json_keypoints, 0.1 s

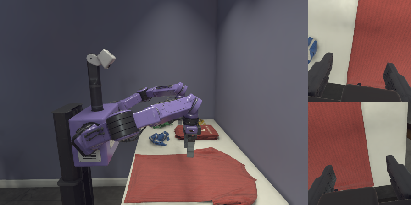R 511 -205 1053, -6 0 -100, 0 -100 0, 84. L 509 236 1053, -5 0 -100, 1 -100 0, 84. Base. Camera 394 -1051 1456, -4 98 -21, 100 3 -3
{"right": {"points": [518.1, -204.6, 1173.3, 511.2, -152.7, 1053.5, 511.4, -256.3, 1053.5]}, "left": {"points": [515.4, 236.3, 1173.3, 509.9, 184.1, 1053.5, 509.1, 288.0, 1053.3]}, "base": [0.0, 0.0, 0.000]}

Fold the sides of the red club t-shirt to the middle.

{"right": {"points": [506.7, -190.2, 1168.6, 500.5, -138.3, 1048.8, 502.6, -241.8, 1048.6]}, "left": {"points": [521.3, 239.7, 1167.6, 517.5, 187.2, 1047.9, 516.3, 291.1, 1047.5]}, "base": [-0.2, 0.0, 0.000]}
